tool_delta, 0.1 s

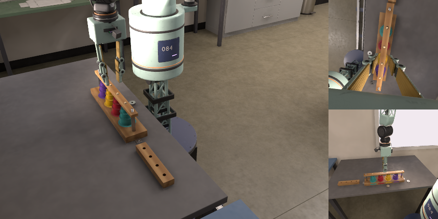R -214 601 1136, 0 100 0, -88 0 -48, 41. Base. Camera 1574, -1 56 83, 100 1 0

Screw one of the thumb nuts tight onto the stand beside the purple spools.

R500500500500500500500 B496499500
